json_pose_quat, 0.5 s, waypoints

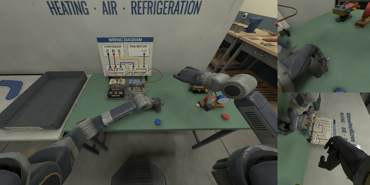R 507 -254 236, 75 -15 -64, 35 92 19, 15, tips 17 25 107, 17 68 108, 7 43 74, -10 40 66, -21 39 60. L 464 -162 -4, -17 -42 -89, -93 37 1, 1, tips 18 -34 106, 19 -56 107, 7 -44 71, -10 -40 64, -21 -39 57. Base. Camera 112 -4 570, 67 -2 -74, -2 -100 0
{"right": {"position": [0.507, -0.254, 0.236], "rotation": [0.423, 0.201, 0.883, 0.012], "gripper": 0.015, "thumb": [0.017, 0.025, 0.107], "index": [0.017, 0.068, 0.108], "middle": [0.007, 0.043, 0.074], "ring": [-0.010, 0.040, 0.066], "little": [-0.021, 0.039, 0.060]}, "left": {"position": [0.464, -0.162, -0.004], "rotation": [0.195, 0.546, -0.804, 0.129], "gripper": 0.001, "thumb": [0.018, -0.034, 0.106], "index": [0.019, -0.056, 0.107], "middle": [0.007, -0.044, 0.071], "ring": [-0.010, -0.040, 0.064], "little": [-0.021, -0.039, 0.057]}, "base": [0.000, 0.000, 0.000]}

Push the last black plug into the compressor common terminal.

{"right": {"gripper": 0.016, "index": [0.017, 0.069, 0.108], "middle": [0.007, 0.044, 0.073], "ring": [-0.010, 0.041, 0.066]}, "left": {"position": [0.471, -0.141, 0.046], "rotation": [0.165, 0.481, -0.852, 0.129], "gripper": 0.000, "thumb": [0.018, -0.037, 0.105], "index": [0.020, -0.052, 0.106], "middle": [0.007, -0.044, 0.065], "ring": [-0.010, -0.040, 0.059], "little": [-0.021, -0.040, 0.053]}}
